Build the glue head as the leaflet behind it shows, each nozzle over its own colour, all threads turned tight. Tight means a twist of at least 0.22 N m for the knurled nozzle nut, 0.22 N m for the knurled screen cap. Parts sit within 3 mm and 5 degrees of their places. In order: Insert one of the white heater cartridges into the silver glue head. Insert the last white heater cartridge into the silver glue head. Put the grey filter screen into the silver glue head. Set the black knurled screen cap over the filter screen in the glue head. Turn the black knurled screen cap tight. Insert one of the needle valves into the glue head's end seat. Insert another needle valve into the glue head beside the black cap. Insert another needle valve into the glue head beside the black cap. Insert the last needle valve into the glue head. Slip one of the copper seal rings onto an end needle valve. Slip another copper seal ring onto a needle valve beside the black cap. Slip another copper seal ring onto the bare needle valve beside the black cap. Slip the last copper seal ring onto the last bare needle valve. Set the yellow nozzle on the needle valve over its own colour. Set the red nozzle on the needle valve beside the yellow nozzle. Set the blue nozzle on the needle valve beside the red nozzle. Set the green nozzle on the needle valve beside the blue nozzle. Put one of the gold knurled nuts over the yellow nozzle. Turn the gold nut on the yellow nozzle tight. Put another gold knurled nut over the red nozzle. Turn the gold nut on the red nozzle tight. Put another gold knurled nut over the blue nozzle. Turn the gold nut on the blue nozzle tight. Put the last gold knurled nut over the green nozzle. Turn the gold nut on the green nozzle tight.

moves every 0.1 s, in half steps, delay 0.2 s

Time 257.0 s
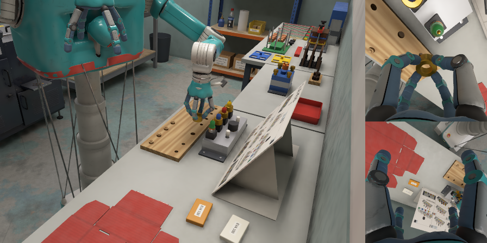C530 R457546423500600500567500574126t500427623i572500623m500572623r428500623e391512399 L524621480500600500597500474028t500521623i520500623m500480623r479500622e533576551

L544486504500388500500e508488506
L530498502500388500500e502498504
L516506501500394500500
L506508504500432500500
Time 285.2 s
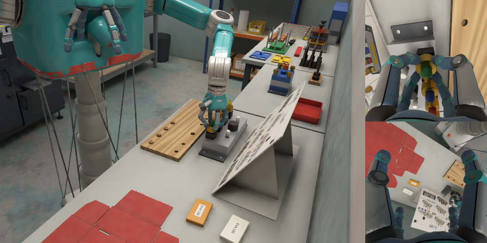C530 R457546423500600500567500574126t500427623i572500623m500572623r428500623e391512399 L536632481500600500400500498028t500521623i521500623m500480623r479500623e540559551

L498496500500546500500m499518491
L498496502500546500500m498518491
L498496502500546500500t500486493i480500490m498521489r520500490
L498496500500546500500t500484492i478500488m498523487r522500488
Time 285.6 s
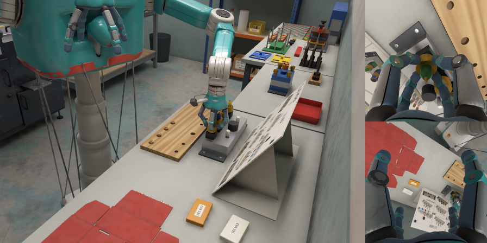C530 R457546423500600500567500574126t500427623i572500623m500572623r428500623e391512399 L536632481500600500406500534028t500521622i521500623m500480623r479500623e540558550

L498496500500546498500t500483491i475500486m498525486r524500487
L498496502500546498500m498525486
L500496502500546500500i476500487m498525486
L500496502500546500500m498525486
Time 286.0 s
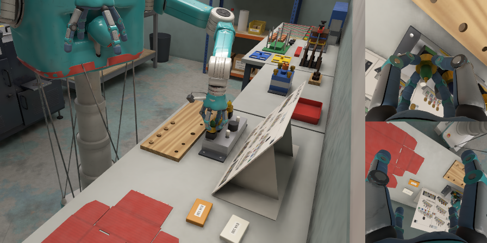C530 R457546423500600500567500574126t500427623i572500623m500572623r428500623e391512399 L536632481500600500420500560027t500520622i520500623m500480622r480500622e540557550

L500496502500544500500m498525486
L498496502500534500500m498525486
L498496500500522500500m498525486
L498496500500518500500m498525486
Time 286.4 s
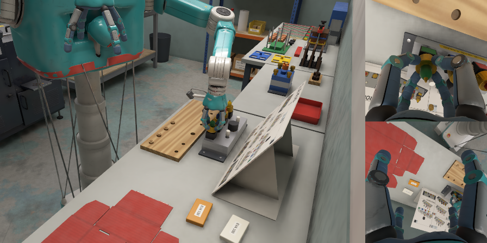C530 R457546423500600500567500574126t500427623i572500623m500572623r428500623e391512399 L536632481500600500446500584027t500520622i520500623m500480622r480500622e541556550

L498496502500518500500m498525486
L498496502500500500500m498525486
Lm498525486
Lm497525486
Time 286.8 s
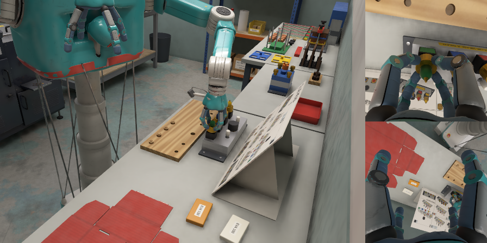C530 R457546423500600500567500574126t500427623i572500623m500572623r428500623e391512399 L536632481500600500456500590027t500520622i520500623m500480622r480500622e541556550

Lm497525486
Lm497525486
Li477500488m498524487r522500489
Lt500492497i488500495m499512495r511500496
Lt500501500i500500501m500500501r500500501
Lt500502500i502500500m500499500r499500500
Lt500503500i503500500m500498500r498500500
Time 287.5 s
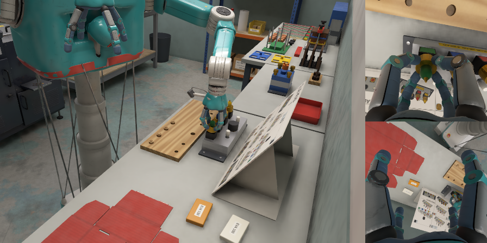C530 R457546423500600500567500574126t500427623i572500623m500572623r428500623e391512399 L536632481500600500453500588029t500521623i521500623m500479623r479500623e541556550

L498486500t500503500i503500499m500498499r497500499
L498470500t500500499i499500499m500501499r500500499
L498444502500496500500t500508500i508500500m500491500r492500500
L498422504500490500500t500512500i513500500m500487500r487500500
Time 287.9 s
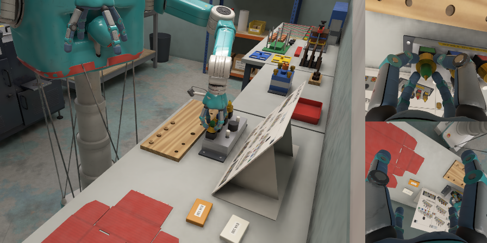C530 R457546423500600500567500574126t500427623i572500623m500572623r428500623e391512399 L536631481500600500453500588034t500524623i524500623m500477623r477500623e541556550

L501410514500482500500m500487500
L500408530500472500500i508500500m500492500r492500500
L499418552500462500500
L498428570500454500500
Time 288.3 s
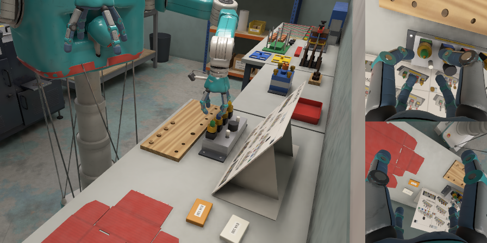C530 R457546423500600500567500574126t500427623i572500623m500572623r428500623e391512399 L536612484500600500442500581057t500536623i535500623m500465623r465500623e544545555

L497444584500448500500
L497458592500444500500
L497474596502440502500
L497484598502440502500
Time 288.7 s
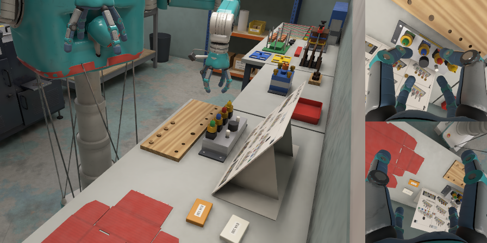C530 R457546423500600500567500574126t500427623i572500623m500572623r428500623e391512399 L536600500501600499416501555059t500536623i536500623m500464623r464500623e547537572

L499494600500442500500
L499504600500446500500
L497516596500452500500
L497526588500458500500
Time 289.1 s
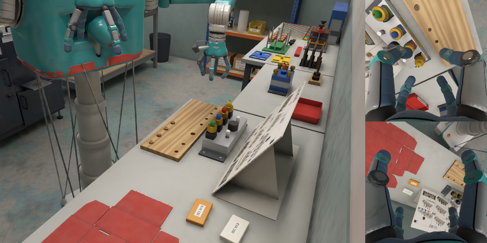C530 R457546423500600500567500574126t500427623i572500623m500572623r428500623e391512399 L536598519500600500402501519059t500536623i536500623m500464623r464500623e545534588

L498532566500468502500
L500534540500480502500
L501526518500490500500
hold
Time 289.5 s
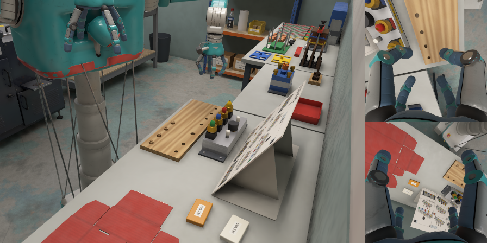C530 R457546423500600500567500574126t500427623i572500623m500572623r428500623e391512399 L536605536500600500400500490059t500536623i536500623m500464623r464500623e539532606

hold
hold
hold
hold
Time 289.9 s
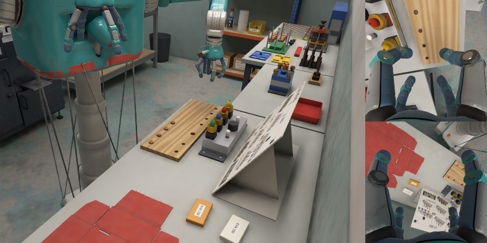C530 R457546423500600500567500574126t500427623i572500623m500572623r428500623e391512399 L536607537500600500401500489059t500536623i536500623m500464623r464500623e539532606

hold
L498498502
hold
hold
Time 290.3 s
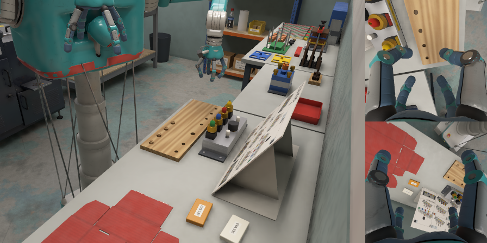C530 R457546423500600500567500574126t500427623i572500623m500572623r428500623e391512399 L536607537500600500401500489059t500536623i536500623m500464623r464500623e539532606

hold
hold
hold
hold
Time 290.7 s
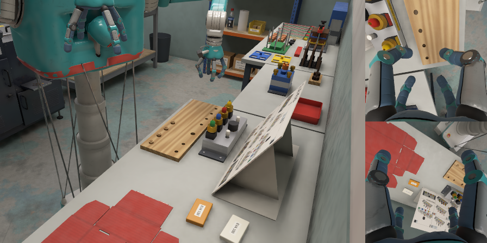C530 R457546423500600500567500574126t500427623i572500623m500572623r428500623e391512399 L536607537500600500401500489059t500536623i536500623m500464623r464500623e539532606

done
